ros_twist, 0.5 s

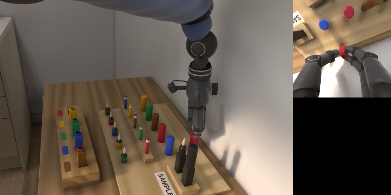R 955 -40 80, 12 3 -99, 24 97 6, 14, tips 0 -20 177, 15 17 179, -15 17 178. Camera 718 -651 517, 11 87 -47, 99 -9 6

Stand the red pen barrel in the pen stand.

twist: {linear: {x: -0.087, y: 0.032, z: 0.136}, angular: {x: -0.01, y: 0.02, z: 0.29}}
gripper: {position: 0.000}
thumb: {thumb_x: 0.000, thumb_y: 0.000, thumb_z: 0.000}
index: {index_x: 0.000, index_y: 0.000, index_z: 0.000}
middle: {middle_x: 0.000, middle_y: 0.000, middle_z: 0.000}
